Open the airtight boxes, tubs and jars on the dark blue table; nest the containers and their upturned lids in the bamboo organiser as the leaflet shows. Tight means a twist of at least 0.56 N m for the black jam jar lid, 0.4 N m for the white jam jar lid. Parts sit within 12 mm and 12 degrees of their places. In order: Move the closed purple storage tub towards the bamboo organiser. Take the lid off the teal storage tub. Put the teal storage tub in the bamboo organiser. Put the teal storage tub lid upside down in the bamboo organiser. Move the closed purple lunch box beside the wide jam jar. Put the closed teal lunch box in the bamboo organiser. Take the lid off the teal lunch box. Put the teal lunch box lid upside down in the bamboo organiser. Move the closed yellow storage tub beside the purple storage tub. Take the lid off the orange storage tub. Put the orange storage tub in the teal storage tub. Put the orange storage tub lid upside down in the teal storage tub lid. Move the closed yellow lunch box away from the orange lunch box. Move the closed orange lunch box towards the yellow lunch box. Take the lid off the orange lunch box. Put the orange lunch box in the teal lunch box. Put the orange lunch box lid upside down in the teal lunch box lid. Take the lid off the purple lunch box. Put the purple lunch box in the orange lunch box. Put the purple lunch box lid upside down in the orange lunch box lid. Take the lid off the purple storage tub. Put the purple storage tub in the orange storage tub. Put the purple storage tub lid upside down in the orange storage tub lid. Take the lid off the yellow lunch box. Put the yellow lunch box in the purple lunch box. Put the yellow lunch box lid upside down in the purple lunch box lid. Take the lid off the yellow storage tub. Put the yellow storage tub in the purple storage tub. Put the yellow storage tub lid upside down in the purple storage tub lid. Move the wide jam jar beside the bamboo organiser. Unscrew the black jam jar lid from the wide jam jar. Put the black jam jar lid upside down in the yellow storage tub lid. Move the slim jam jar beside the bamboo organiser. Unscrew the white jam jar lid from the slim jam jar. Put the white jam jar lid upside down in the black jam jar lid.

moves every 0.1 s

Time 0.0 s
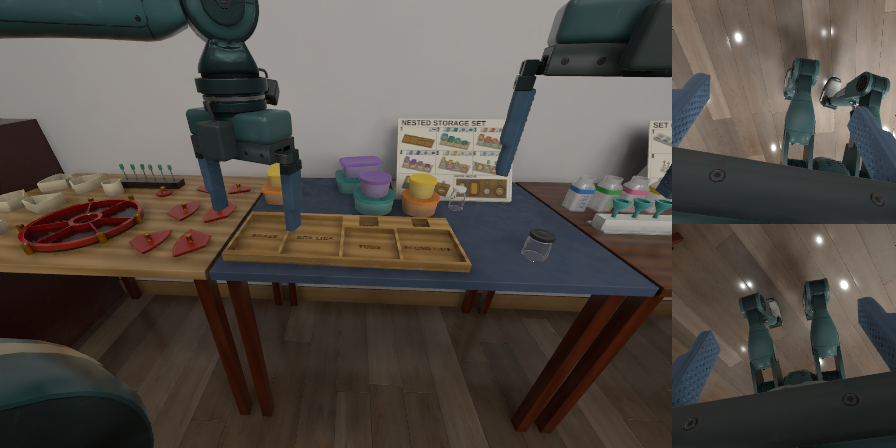C530 R555528306500600500591500458110e587486239 L474547327500600500590500457110e408497292 E526530

hold
R500498500 L500498500
R500494500e500494500 L500494500e500494500
R500488500e500487500 L500488500e500487500
R500483500e500482500 L500483500e500482500
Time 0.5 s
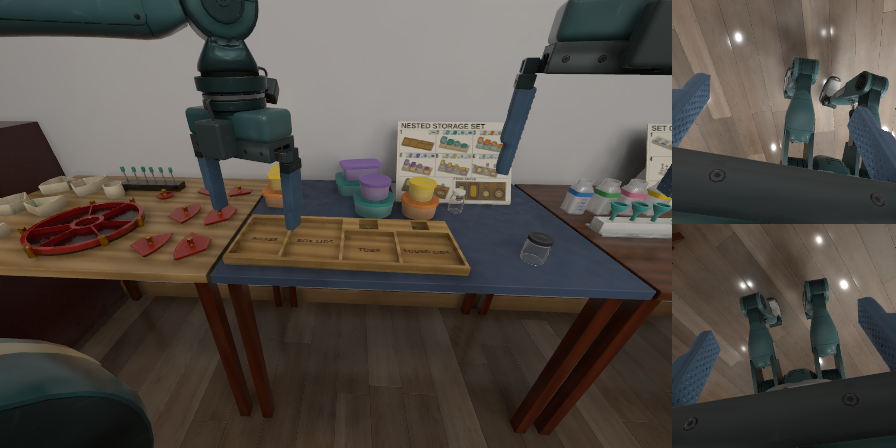C530 R555528306500600500591500458110e586487239 L474547327501600500590500457110e408498292 E526530

R500479500e500480500 L500479500e500480500
R500474500e499479500 L500474500e501478499
R500476500e499479500 L500476500e501479499
R500480500e500480500 L500480500e500480500
R500481500e500480500 L500481500e500480500
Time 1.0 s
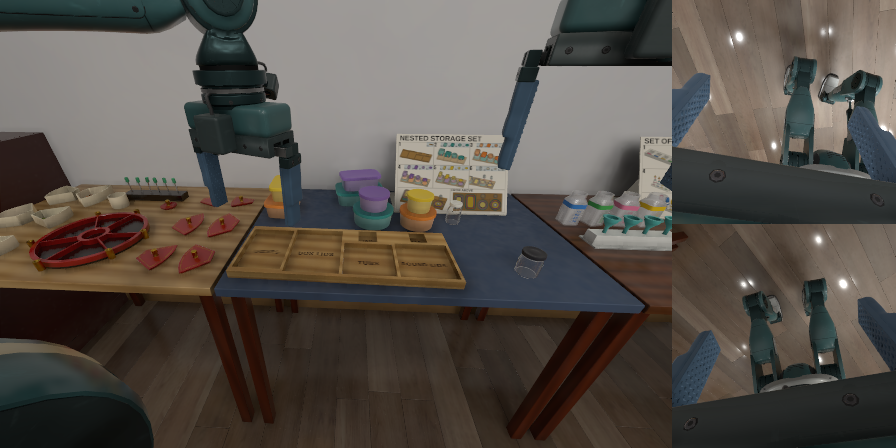C530 R555526306500600500591500458110e586487239 L474546327501600500590500457110e409497292 E526530

R500480500e500480500 L500480500e500480500
R500479500e500480500 L500479500e500480500
R500479500e500480500 L500479500e500480500
R500481500e500480500 L500482500e500480500
R500482500e500480500 L500482500e500480500
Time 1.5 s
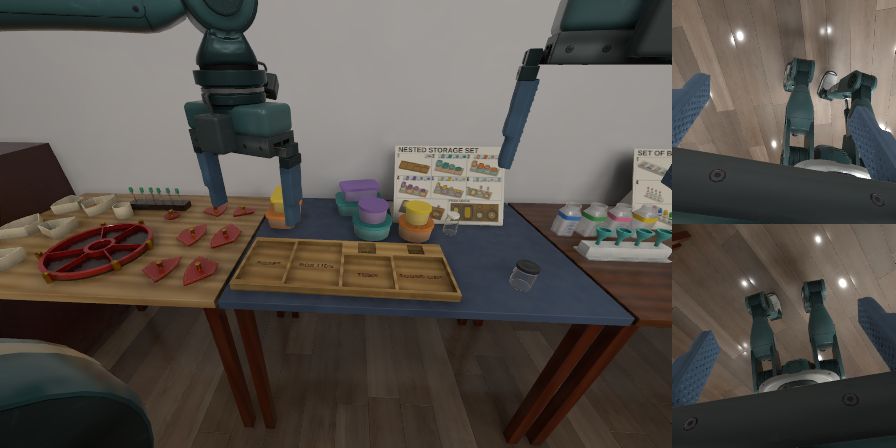C530 R555526306500600500591500458110e586487239 L474546327501600500590500457110e409497292 E526530

R500481500e501480500 L500481500e500480500
R500479500e500480500 L500479500e500480500
R500480500e500480500 L500480500e500480500
R500480500e500480500 L500480500e500480500
R500481500e500480500 L500480500e500480500
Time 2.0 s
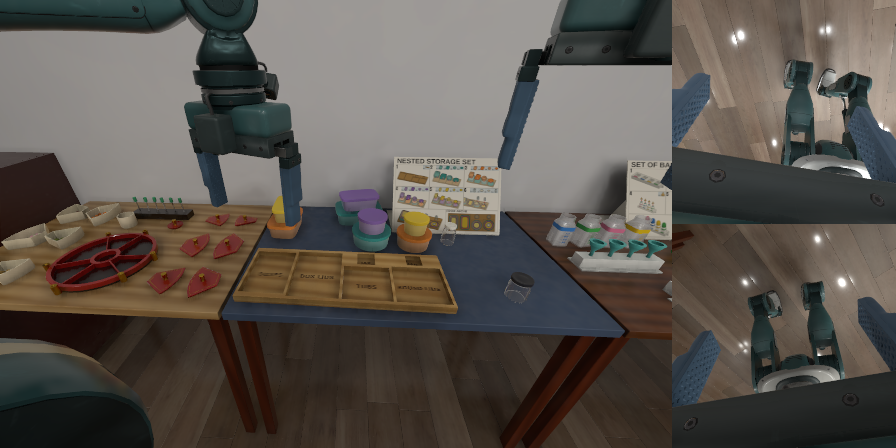C530 R555526306500600500591500458110e586487239 L474546327501600500590500457110e409497292 E526530

R500482500e501480500 L500482500e500481501
R500486500e502480500 L500486500e499482502
R500491500e502487500 L500492500e499488501
Re501495500
hold
L500499500
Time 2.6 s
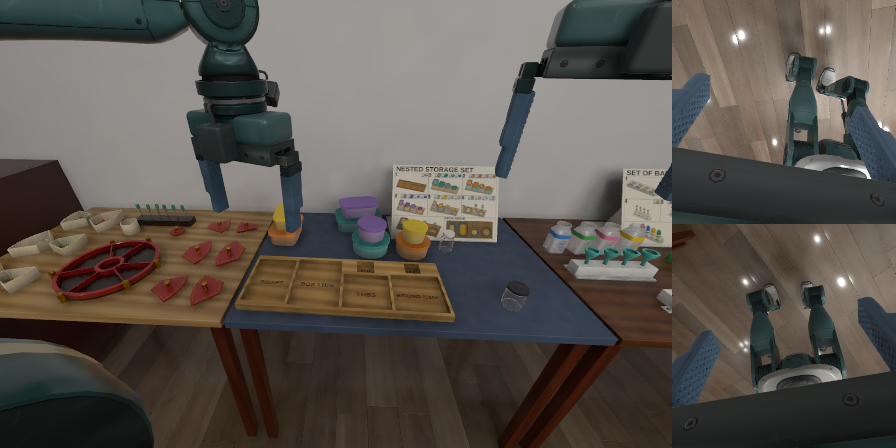C530 R555528306500600500591500458110e587486239 L474548327500600500590500457110e408497292 E526530

hold
hold
B501500500
B508500498
B519500494
B531500491
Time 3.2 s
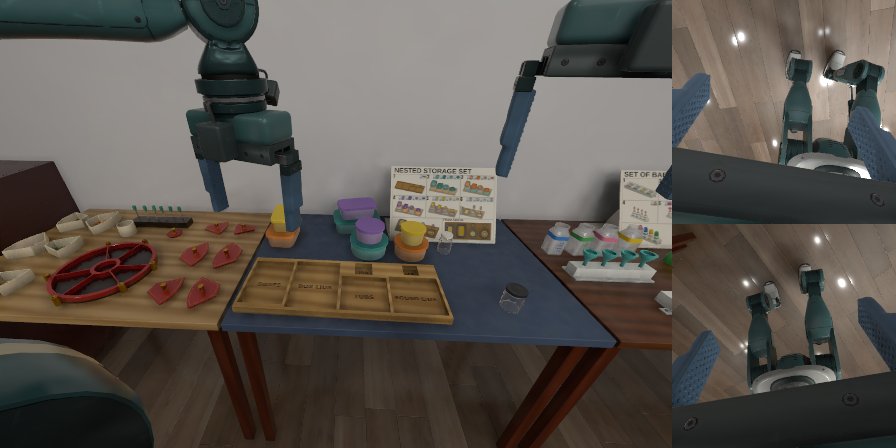C530 R555528306500600500591500458110e587486240 L474547327501600501590500457110e409497293 E526530

B541500488
B550500486
B557500484
B561500483
B564500482
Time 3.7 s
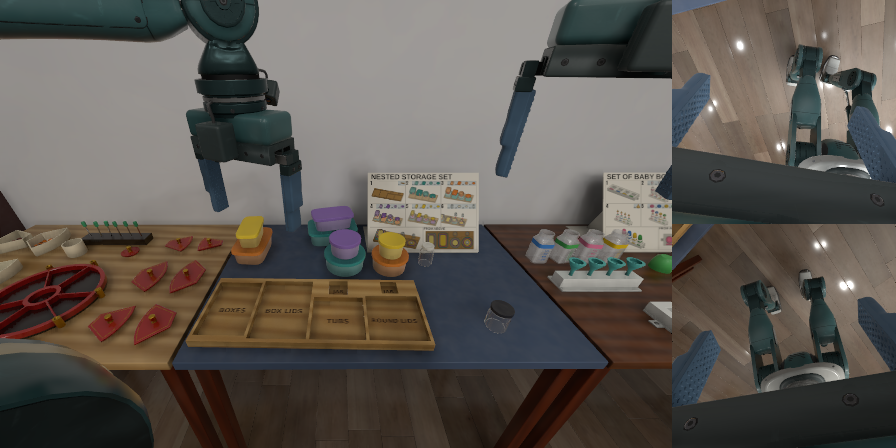C530 R555528306500600500591500458110e587486239 L474548327501600500590500457110e408497292 E526530

B564500481
B561500482
B557500484
B551500485
B543500487
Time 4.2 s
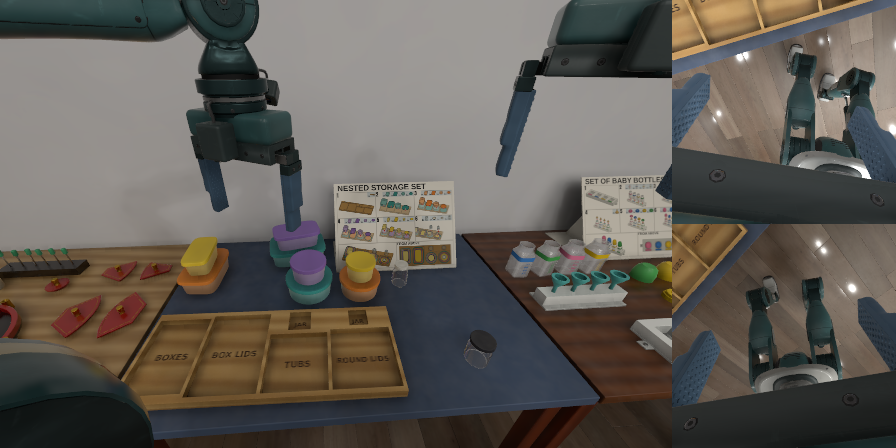C530 R555528306500600500591500458110e587486239 L474548327500600500590500457110e408497292 E526530

B533500491
B522500494
B510500497
hold
hold
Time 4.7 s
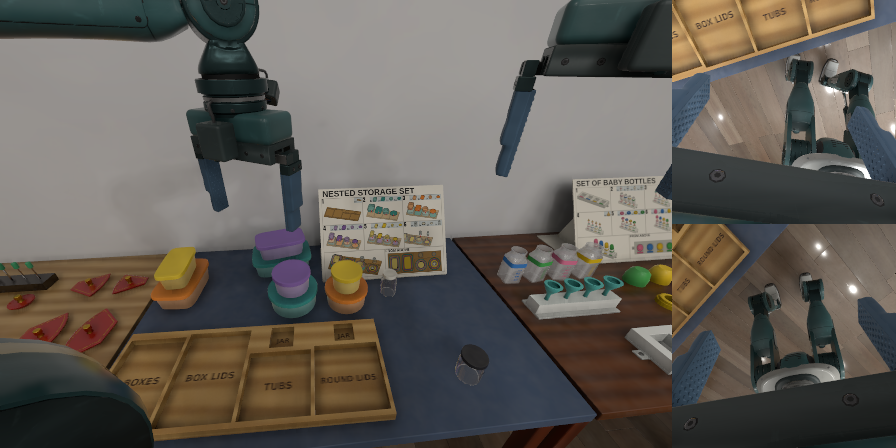C530 R555528306500600499591500458110e587486239 L474548327500600500590500457110e408497292 E526530

hold
hold
hold
Le502496497
Le504491492
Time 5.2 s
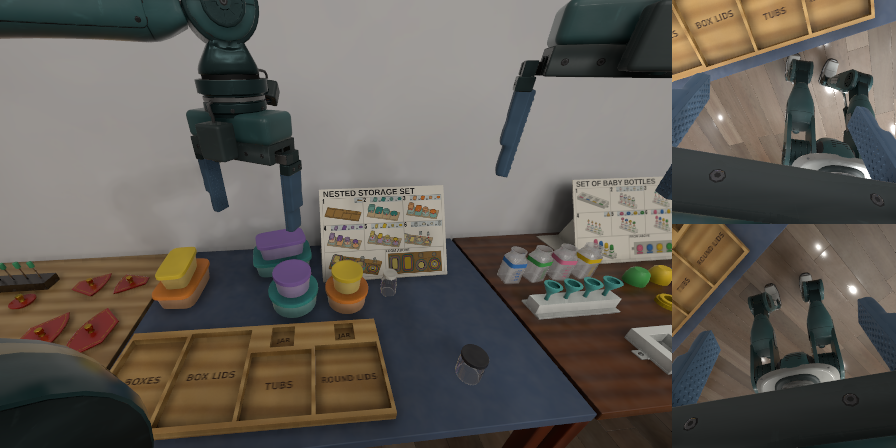C530 R555528306500600500591500458110e587486239 L474548327501600500590500457110e409496291 E526530

Le506488489
R497502500500499502460 L497499503501499499500
R491504501499498507460 L491499508501497498500e490509501
R481508502497497513460 L481499517502494496500e480520504
R470513502496496521460 L470498526503491493500
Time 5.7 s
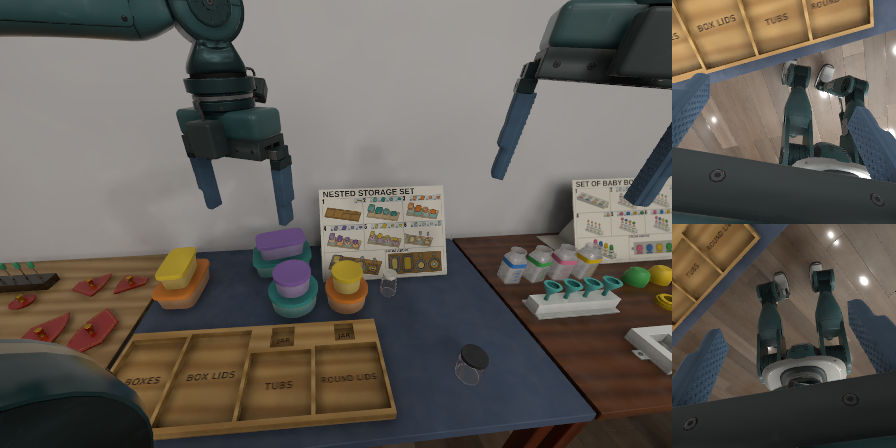C530 R550530306489599497591509460091e589489241 L470547331504600502592497461110e405498290 E526530

R463514502496495527460 L462499532504488491500
R460511501496495531460e522525514 L456503535504487491500
R461506500495497534460e522527513 L452510536503487491500e472536495
R464499501494499534463e523530512 L451517534502487491500e474539496
R469492501494501534500e523532511 L454524531501488491500e478544499
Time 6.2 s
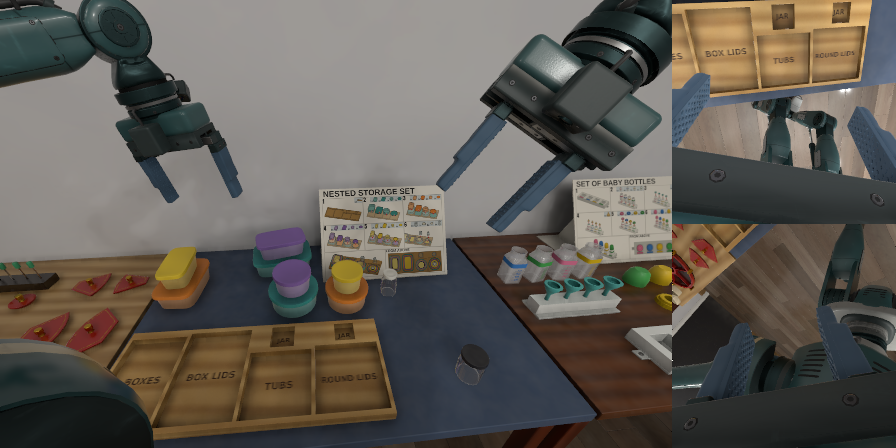C530 R530534307437577487575555463046e600502248 L446551349521597511597481483110e389517287 E526530

R475486502493503534500e522533508 L458532529500490492500
R482482504492505534500e521534506 L464541527498492494500
R489479507491506533500e521535504 L472547525497493495500
R498477509490508533500e520536502 L481552523497496496500e499543511
R506476512488509532500 L490556521496499497500e505548515
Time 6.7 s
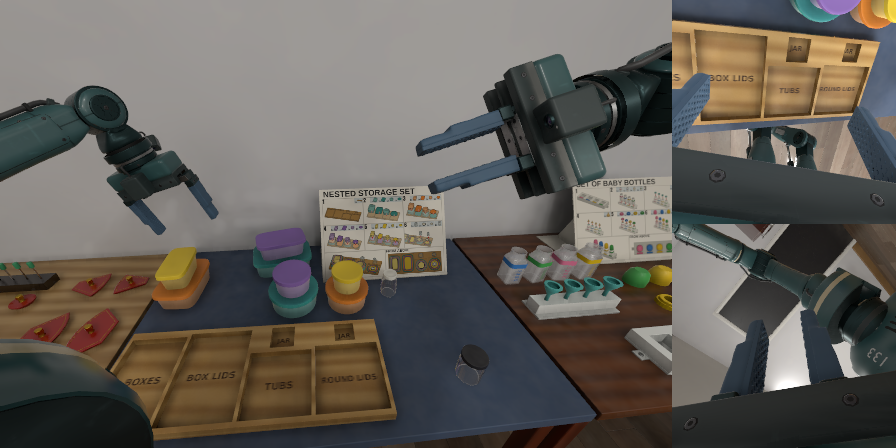C530 R522524309403522487525580446027e612521251 L429574364532594510595468497110e384542291 E526530

R514477516487511531500 L500557520495501499500e512551522
R521480519486512530500 L510557520495503500500e520551525
R529484522485513530500 L521554519496506502500e527548527
R536488524483513529500 L528552517497508505500
R543495525481513528500 L535545518499511508500
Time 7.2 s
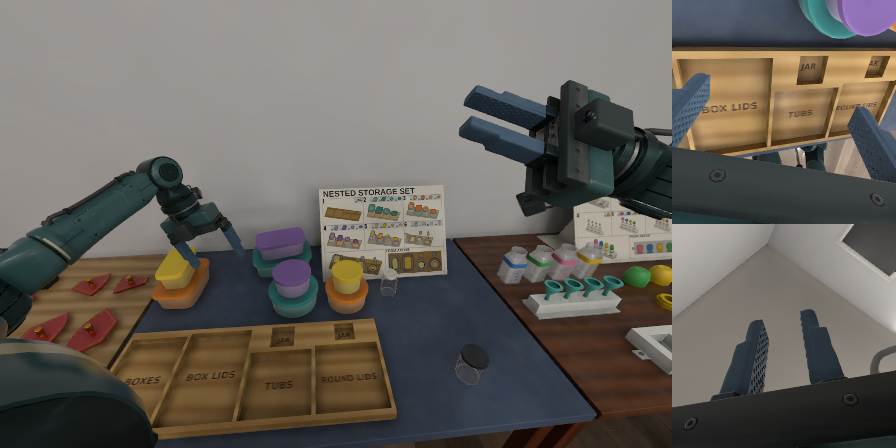C530 R535513320407465513468559426027e621541247 L437604374531595499595469492110e396569305 E526530

R549502526480514527500 L541539519500514510500
R553511526479514525500e511533479 L544532520501515512500
R555520524477513524500e510529476 L544525522503516514500
R555528521476512523500e509529473 L539518520505516514500
R554535517476512521500e507527473 L530513516505513512500
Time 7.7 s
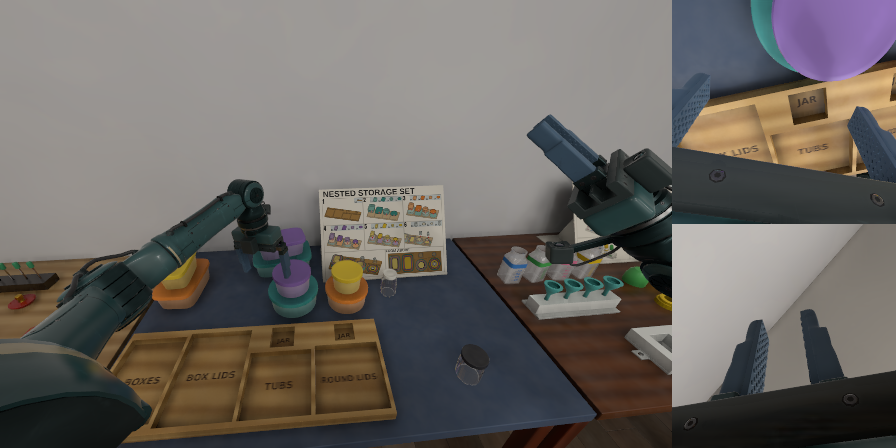C530 R564521334439442554433502426027e626560235 L460620385508600496593492464110e421577321 E526530

R551540513476511520500e506523471 L518510511504508508500
R547546509476509519500e505519471 L508508506502504504500
R543550504476508517500 L502505502
R539553499476507516500 L500502501
R534556494476505516500e503507470
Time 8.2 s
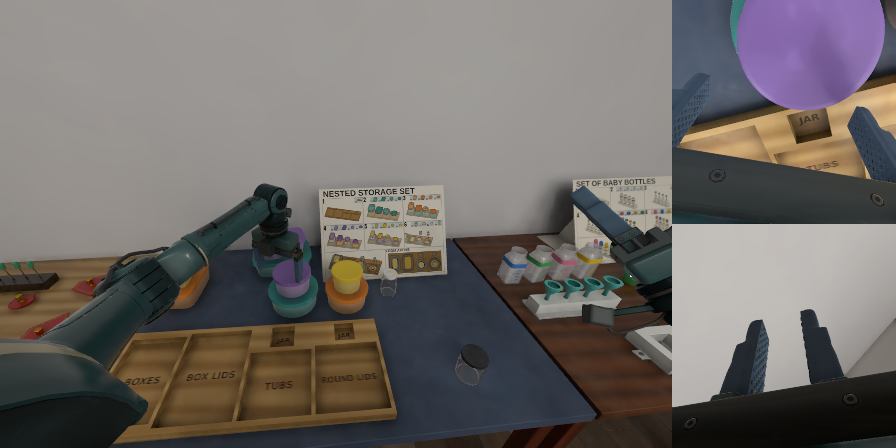C530 R590547338469460586431447451027e629570219 L465624389499600499590500456110e428578323 E526530

R530559489475504515500e503501471
R524560483474502515500e503497469
R518560477474501515500e502495470
R512555475476500514500e502492473
R505547474479498512500
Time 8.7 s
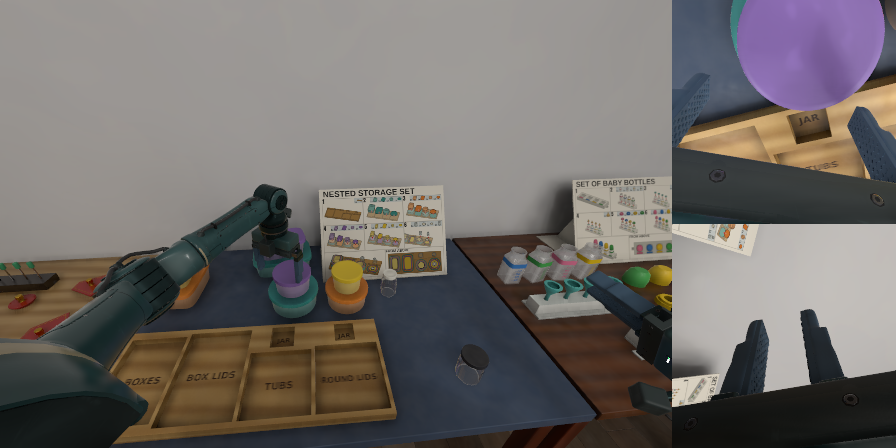C530 R601580328478498598450414487027e631568202 L465624389500600500590500457110e428578323 E526530

R501541474481497510500
R498535475483497509500e500486485
R495528476486497508500e503478490
R494523477487497508500e503475494
R493523477487496508500e503475495
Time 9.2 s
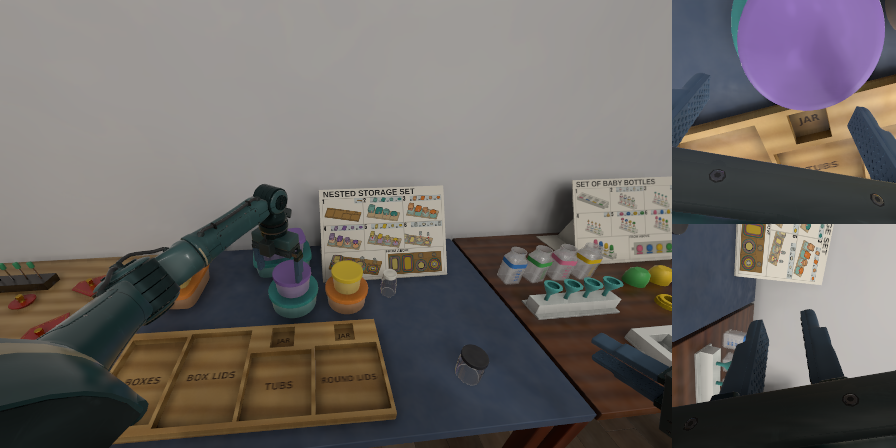C530 R600598314471523593465407512027e632559194 L465624389500600500590500457110e428578323 E526530

R491523476487496508500e502478497
R489522474486495509500e501479497
R488521472486495509500e500480498 Le499497500
R488519475488496508500e500484498 Le498499500
R490515480490496506500e499490499
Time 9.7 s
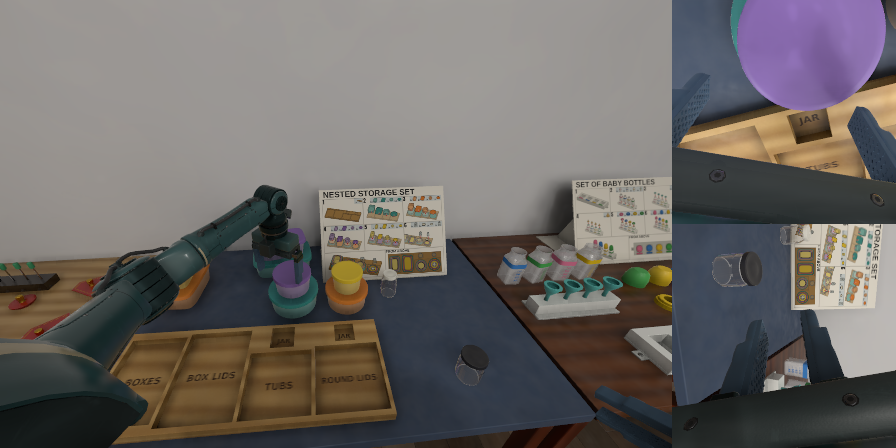C530 R595609300459539582477408532027e632549192 L465624389499600500590500457110e428577323 E526530

R494509488494497504500
R497503495
R499501499499500500500
hold
hold
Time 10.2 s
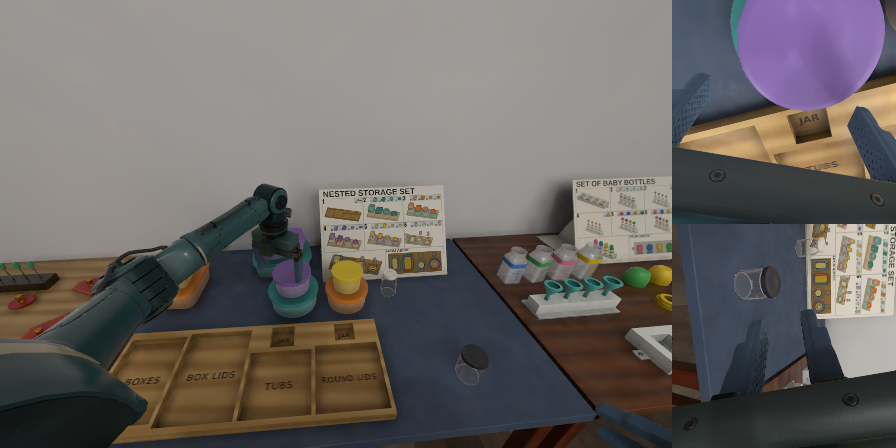C530 R593611297456542579479409537027e632547192 L465624389500600500590500457110e428577324 E526530

hold
hold
L500500499
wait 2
L504504501501500500500
L507508502
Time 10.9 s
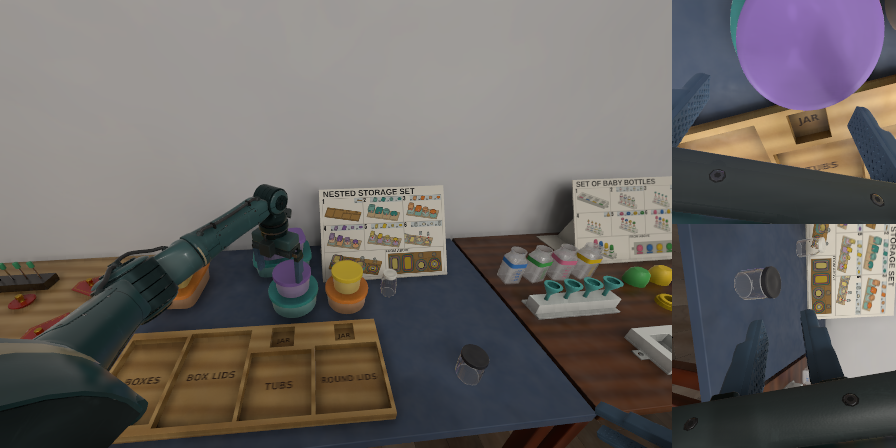C530 R593611297456542579479409537027e632547192 L466625389500600500590500457110e428578323 E526530

L508513504
L507516506
L505513505
L502508502500500499481
L500504501
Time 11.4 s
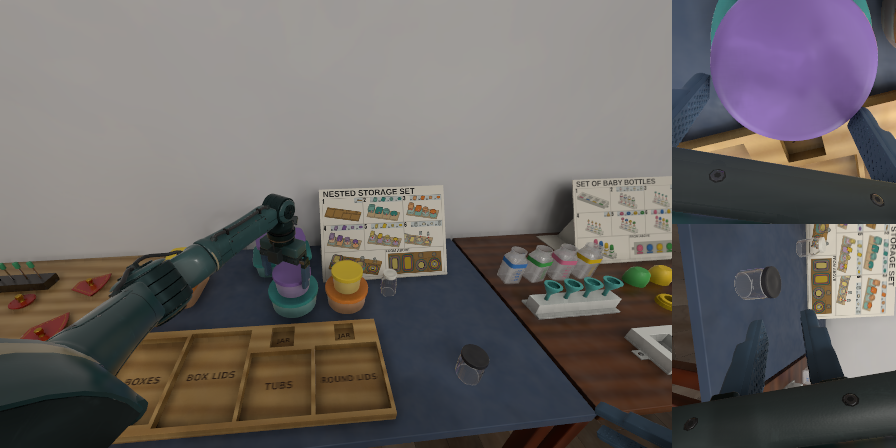C530 R593611297456542579479409537027e632547192 L469631391500600500590500457108e432579324 E526530

hold
hold
hold
hold
L502495499
L504489498500501500500
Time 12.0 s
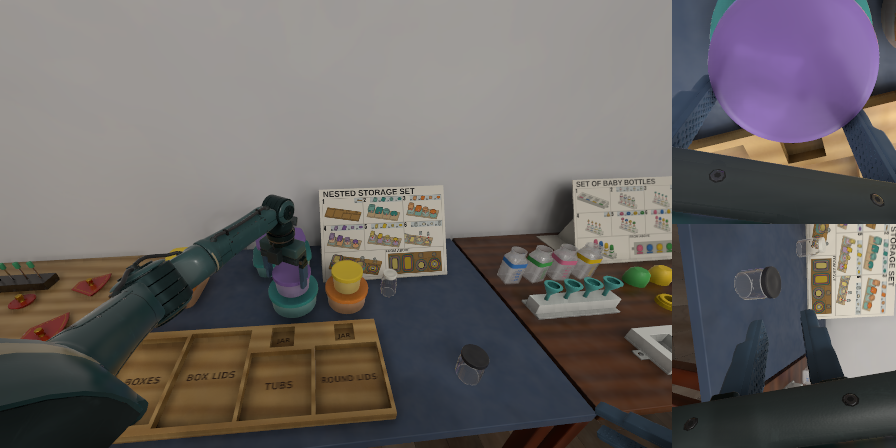C530 R593611297456542579479409537027e632547192 L469631391500600500590500457099e432579324 E526530

L511480496501504500500
L519473492500508500500
L529469487500512500500
L539469483500516500500
L545475480499518501500
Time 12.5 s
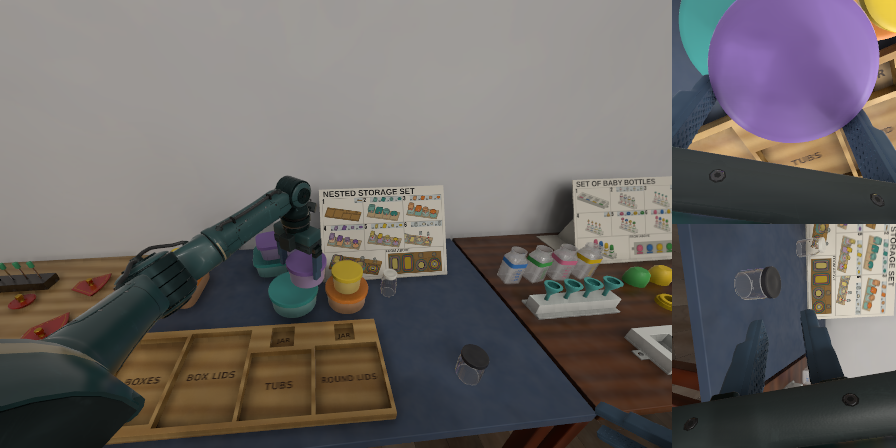C530 R593611297456542579479409537027e632547192 L482616385500600501581500441099e435576326 E526530

L549483478499520500500
L552494477500521500500
L552503477500521500500
L551512477500521499500
L550519478500521499500
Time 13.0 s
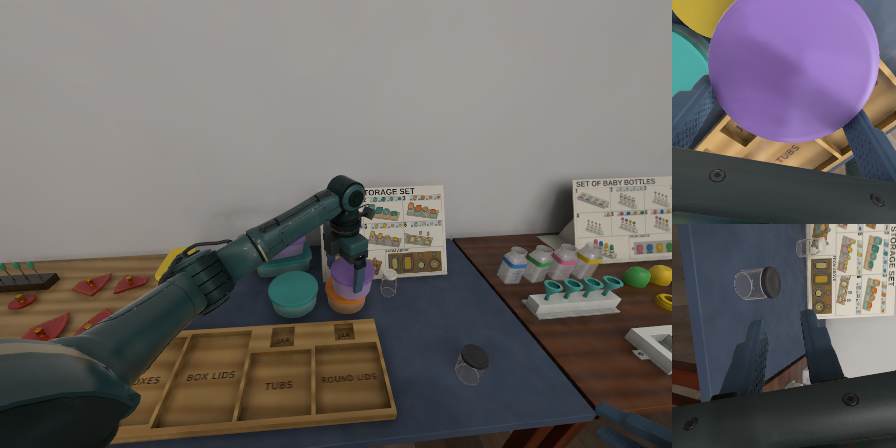C530 R593611297456542579479409537027e632547192 L510614372500600501551501414099e450578328 E526530

L549525479500520500500
L547529479500519500500
L545531480500518499500
L541530482500516499500
L533526486500513500500
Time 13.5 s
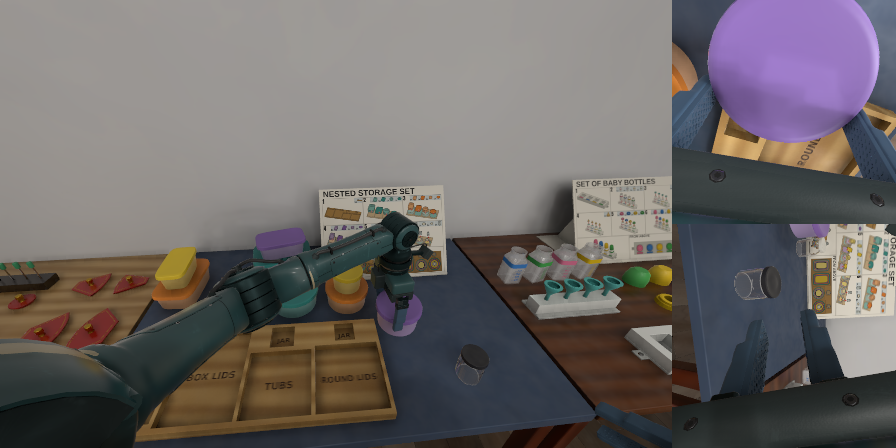C530 R593611297456542579479409537027e632547192 L535630361500600501517501402099e469582323 E526530

L523521489500510500500
L513514494500505499500
L505509498500502499500
hold
L500501500
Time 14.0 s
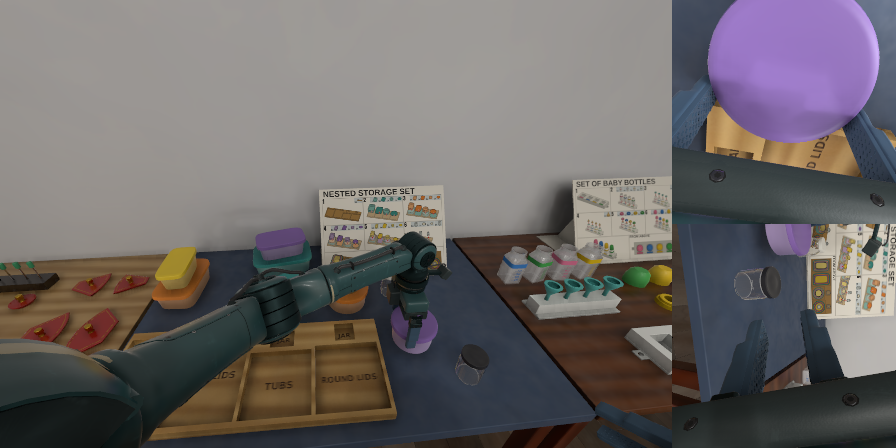C530 R593611297456542579479409537027e632547192 L542637358500600500507500400099e476584321 E526530

hold
hold
L499505500
L498511501
L498517501
L499518500
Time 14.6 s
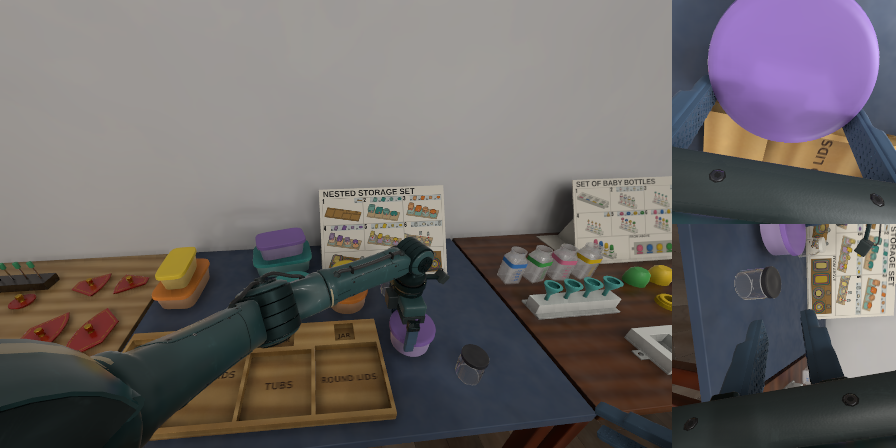C530 R593611297456542579479409537027e632547192 L541642359500600500508500400099e476585320 E526530

L500514500501500500500
L500508500501500500511
L500503500500500500500
hold
hold
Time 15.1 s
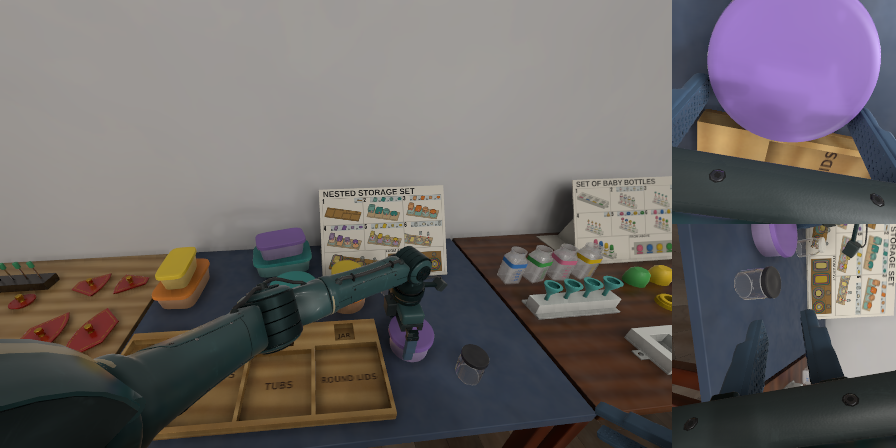C530 R593611297456542579479409537027e632547192 L541646359500600501508501400110e477586319 E526530

hold
hold
L500495500
L499488500
L497479498
L493472494e485493509
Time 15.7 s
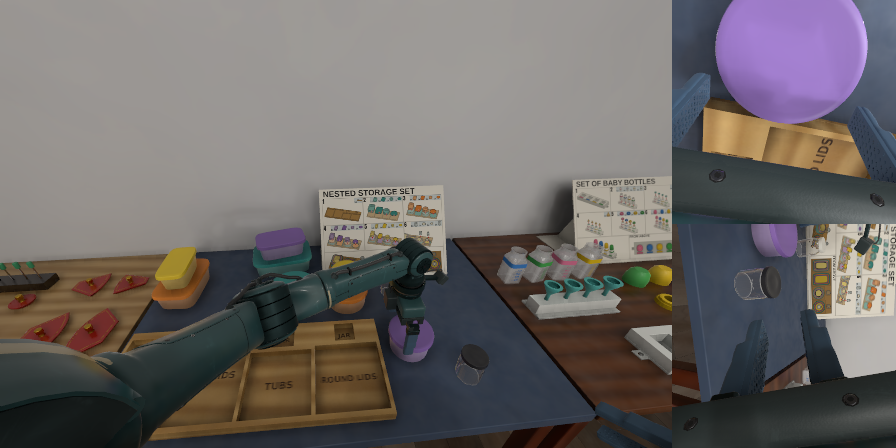C530 R593611297456542579479409537027e632547192 L540639358500600501508501400110e475586320 E526530

L485466489
L478463484
L475465481
L475470481
L480478485e477494505
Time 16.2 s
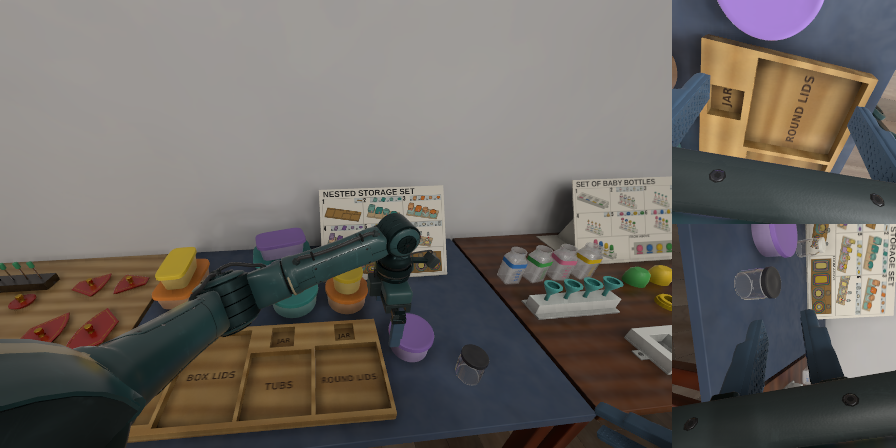C530 R593612297455542579479409537027e632547192 L528621349501600502508501400110e459584324 E526530

L487487490e484490506
L494494495e492493504
hold
hold
B500500501
B505503510
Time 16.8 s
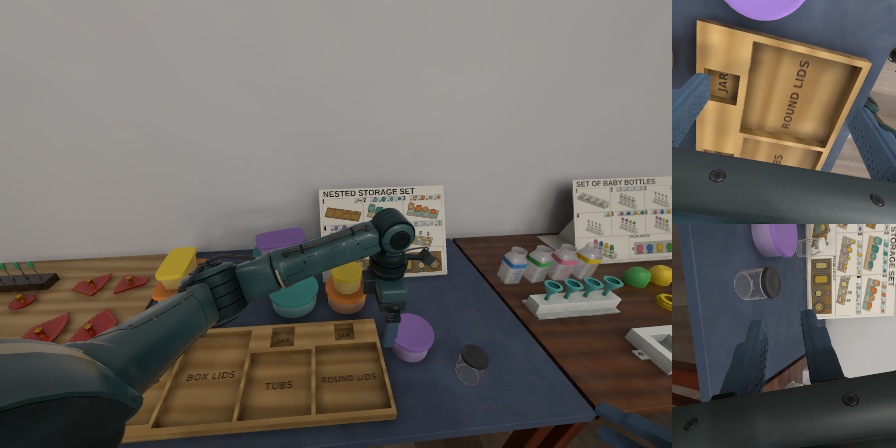C530 R593611297456542579479409537027e632547192 L526619347500600501508501400110e455581326 E526530

B514507527
B524512544
L499502502 B530516555
B533517559
B531516556
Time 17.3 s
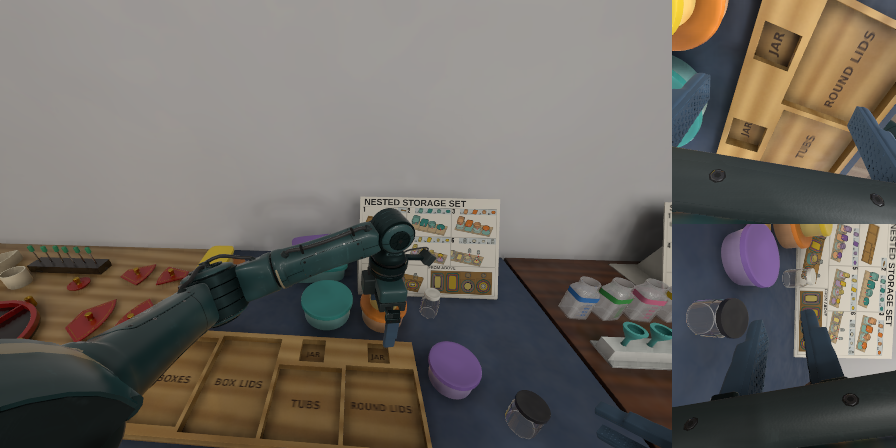C530 R593611297455542579479409537027e632547192 L526619347500600501508501400110e455581326 E526530

B525513547
B516509531
B506503513
R501499498
hold
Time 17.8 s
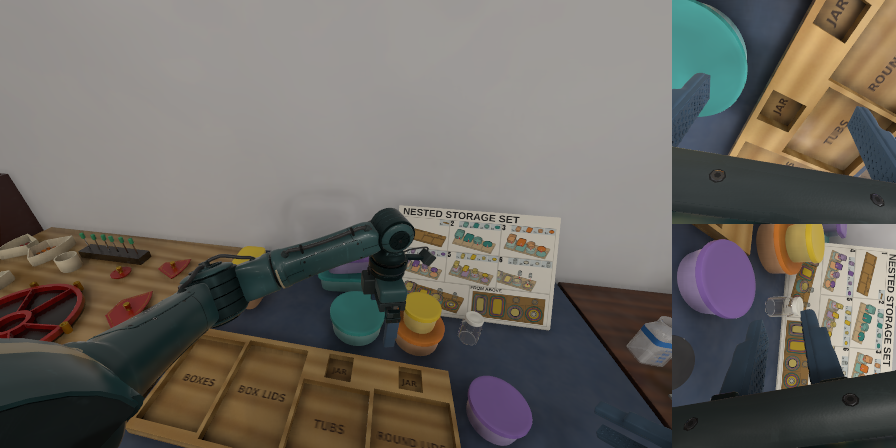C530 R593611297456542579479409537027e632547192 L526619347500600501508501400110e455581326 E526530

hold
hold
hold
hold
E498502
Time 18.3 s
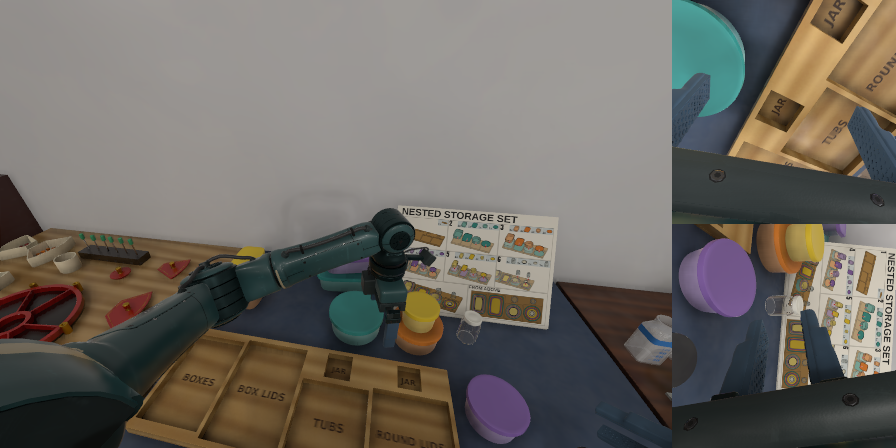C530 R593611297456542579479409537027e632547192 L526619347500600501508501400110e455581326 E526530

E486516
E468537
E456551
E460547
hold
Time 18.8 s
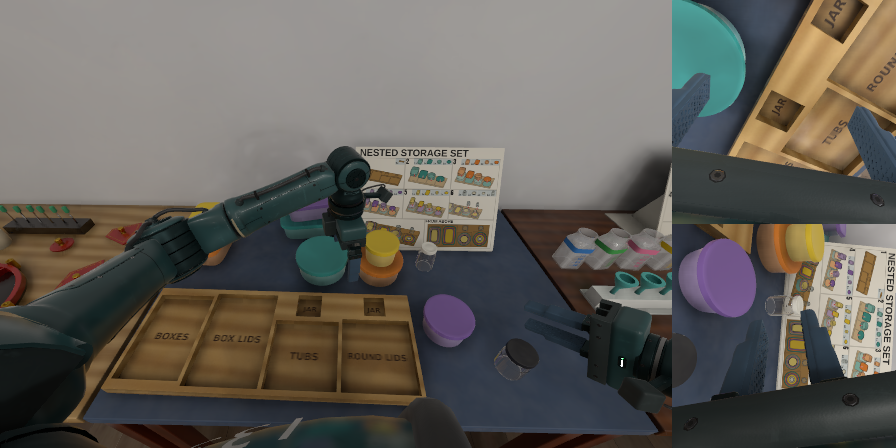C542 R580607312443542570473409533027e636542215 L505614350500600501524501403110e438577317 E516542

hold
hold
hold
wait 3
R500502500 L500502500
R500508500e500508500 L500509500e500508500
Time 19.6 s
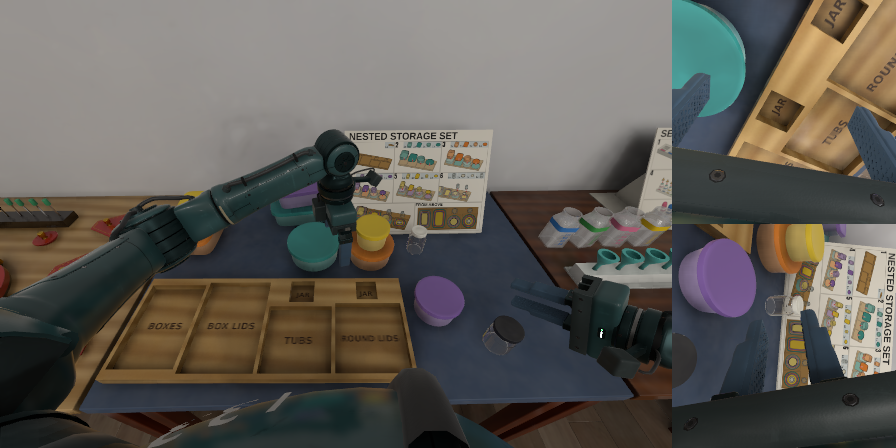C543 R578606314441542569473409532027e636542219 L502614350500600501527501404110e436576316 E515543

R500517500e500517500 L500517500e500517500
R500523500e500523500 L500523500e500522500
R500526501e500525501 L500525500e500523499
R500523500e500522501 L500523500e500522499
R500520500e500520500 L500520500e500520500
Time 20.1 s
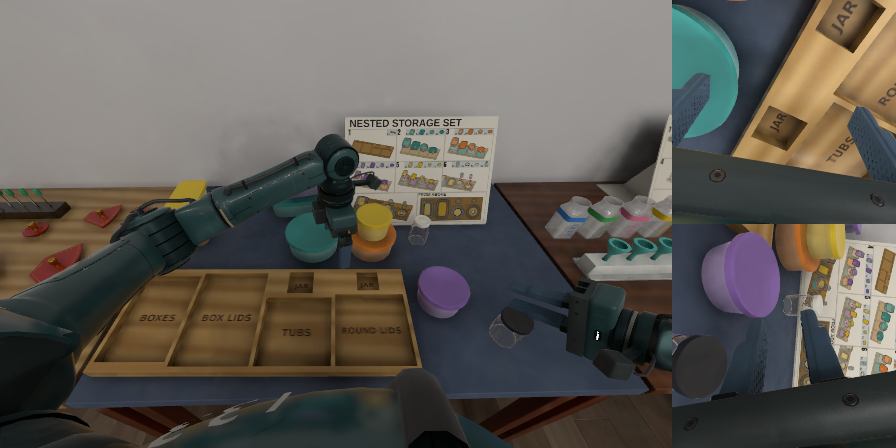C543 R578608314441542569473409532027e636543219 L502615350500600501527501404110e436577316 E515543

R500519500e500519500 L500519500e500519500
R500516500e500517499 L500515500e500517501
R500508500e500510498 L500508500e500512502
hold
R500499500
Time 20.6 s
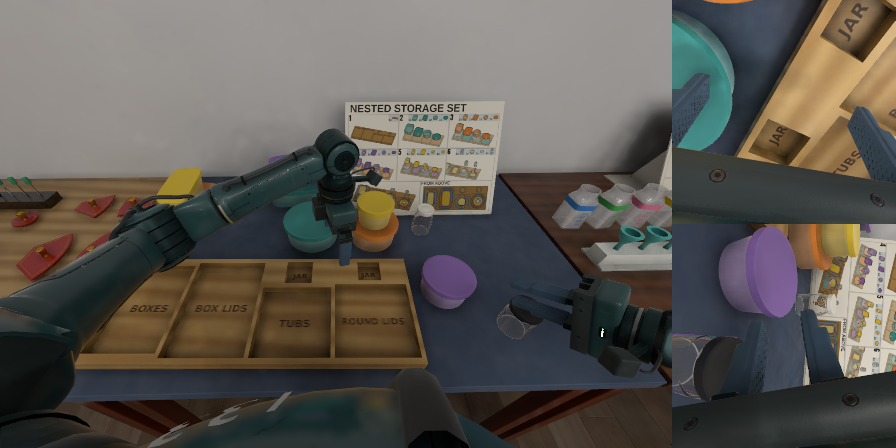C543 R578606314441542569473409532027e636541218 L502613350500600501527501404110e436576316 E515543

hold
L500501500
L500500501500500500460
R498499506498502502500 L497500504500503500460
R494498515496504504500 L493499510500508500460
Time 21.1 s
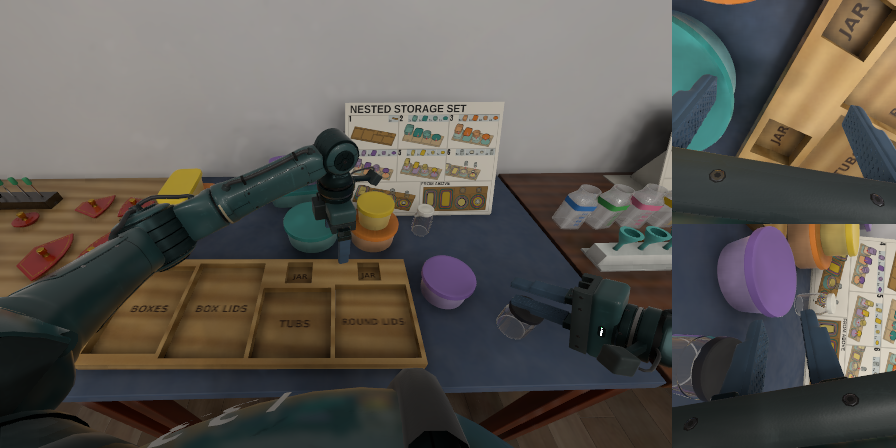C543 R577606315442542569474409534027e636541220 L502613351500600501525501403096e436576316 E515543

R488496527492507507500 L485498519500514500460
R480495538488511511500 L478497528500521500460
R471493544486513515500 L472497536500527500466
R463492545485515519500 L468496542500531500500
R456491542483516523500 L466495544500533500500
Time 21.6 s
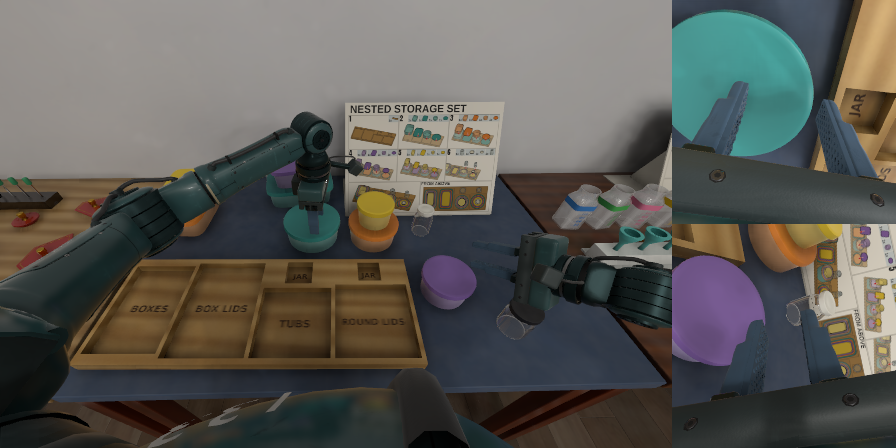C543 R564602336445544571505417556027e632545241 L489611367500600500482500402051e432569318 E515543

R451491538482516526500 L466495545500533500500
R448490533480517529500 L469498541501531499500
R447491528478518532500 L472501536501528500500
R447491523476519534500e471539530 L479504528501521500500
R450493518473519536500 L487506519501514500500
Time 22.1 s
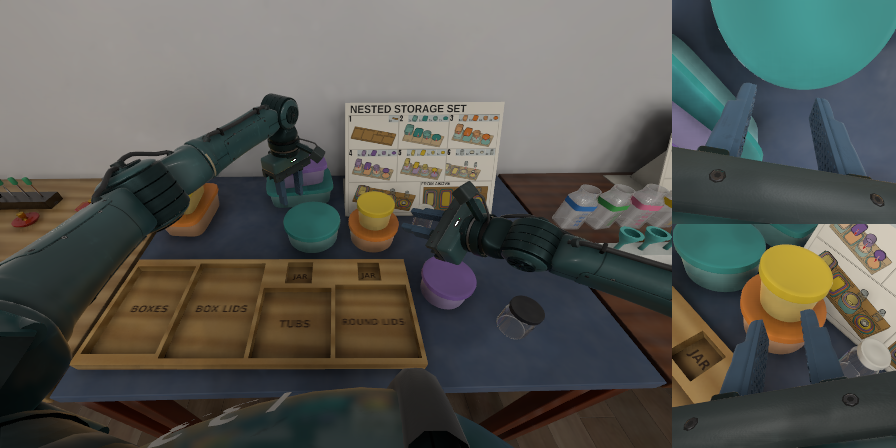C543 R535597352443542571562465570027e619564261 L473611388500600500435500424044e437560321 E515543

R455496513471518536500 L493507510501508500500
R460502509470517536500 L498506504
R466508505470516535500 L500504500
R471515501469516535500
R476521498467515534500 L500500500
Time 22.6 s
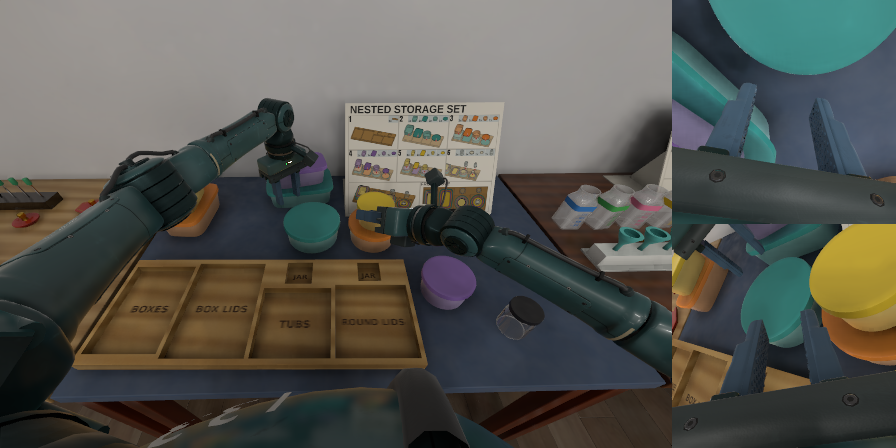C543 R514600357436541565575552541027e603582268 L471613391500600500430501429044e439561322 E515543

R480525496467513534500e480525496
R483526496469512532500e483522494
R484525496472511528500
R486521499478508521500
R488516503485505514500
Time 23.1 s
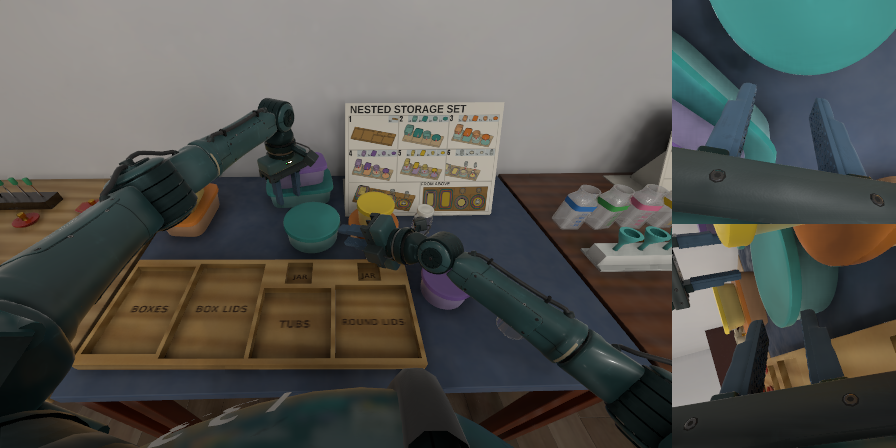C543 R504613355427538557536592485027e592594266 L471613391500600501430501429044e439560322 E515543

R491510505493502507500
R493506505498500502500
hold
R499500501
R500500500
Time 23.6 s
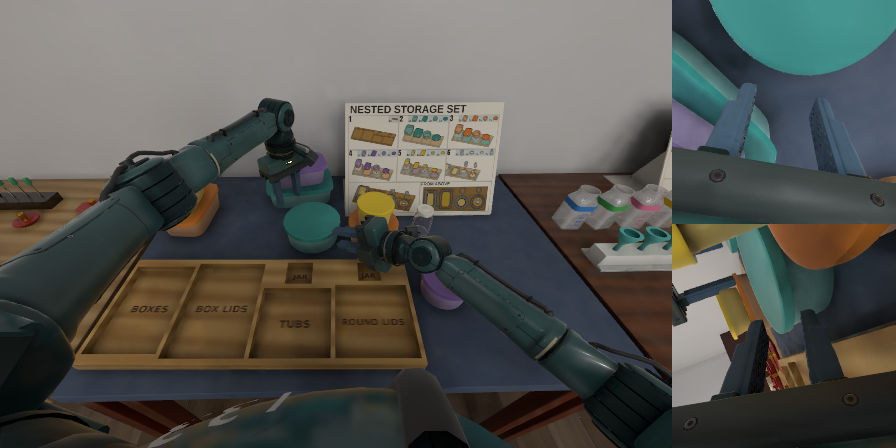C543 R501616357425537555529593478027e588596267 L471613391500600501430501429044e439560322 E515543

hold
L500501500
R496503504 L501507501500501501500
R491506510500501500500 L501514501
R489507512 L500518501
R490506511 L499517500
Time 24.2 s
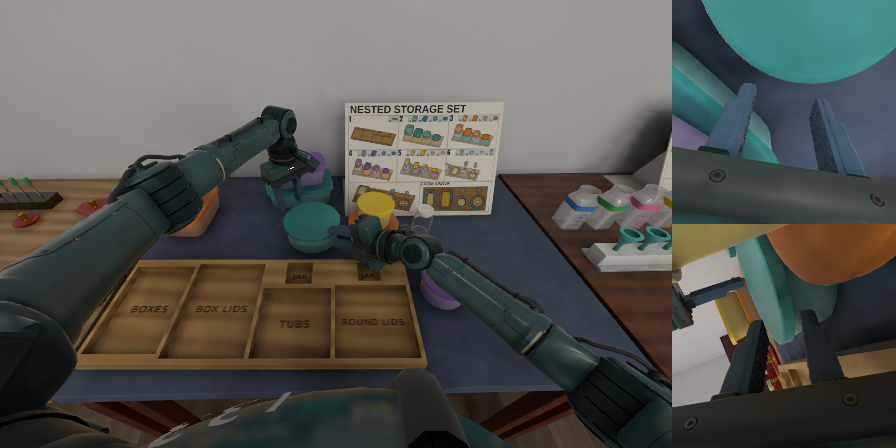C543 R498619360426537556529593478027e584596269 L471618391500600500429500430044e442562321 E515543

R492504508 L500513500
R494502507 L500509500
R497498504 L500505500
R499493502
R499494501 L503500497
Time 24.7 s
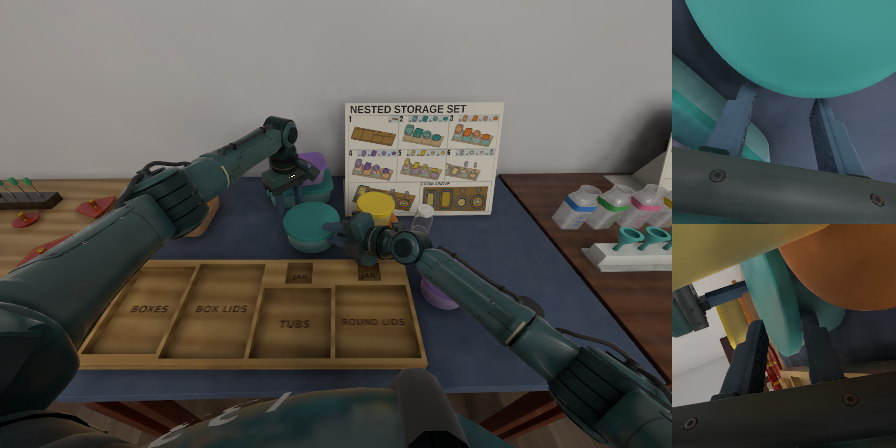C543 R495618364426537556529593478027e580595272 L471623391500600501429500430044e443564321 E515543

R498497502 L506500494
R496499503 L507500492
R495498504 L509500491
R493496506500500501500 L512500491
R492495507498500502500 L512501492
